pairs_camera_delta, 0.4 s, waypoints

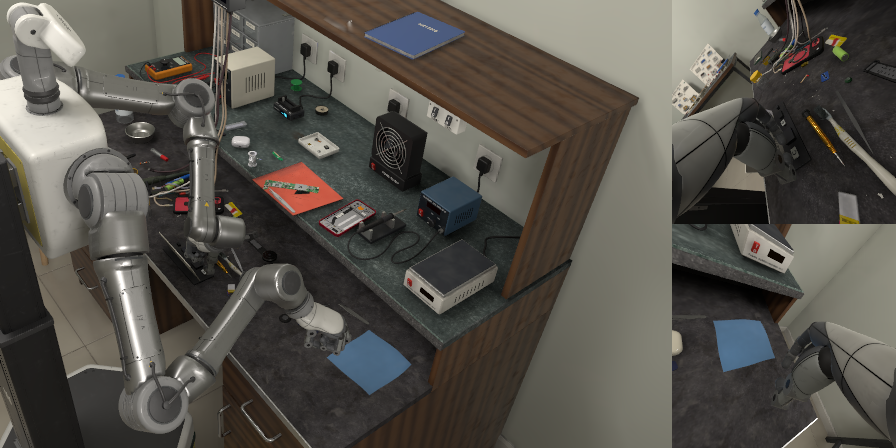R -24 280 1560, -8 77 64, 99 12 -1, 8, tips 17 33 122, 19 68 124, 7 47 80, -11 44 71. L -361 116 1872, -20 79 58, 62 56 -54, 6, tips 17 -35 123, 19 -67 124, 7 -47 80, -11 -44 72. Base. Camera 1341, 9 -77 -63

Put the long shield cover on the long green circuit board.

R: grip=+1 thumb thumb_x=+0 thumb_y=-1 thumb_z=+0 index index_x=+0 index_y=+0 index_z=+0 middle middle_x=+0 middle_y=+0 middle_z=+0 ring ring_x=+0 ring_y=+0 ring_z=+0 | L: position x=-2 y=+15 z=+12 rotation rx=+0.0 ry=-1.0 rz=-1.1 grip=+1 thumb thumb_x=+0 thumb_y=+0 thumb_z=+0 index index_x=+0 index_y=+0 index_z=+0 middle middle_x=+0 middle_y=+0 middle_z=+0 ring ring_x=+0 ring_y=+0 ring_z=+0 | base forward=+0 left=+0 turn_left=+0.0
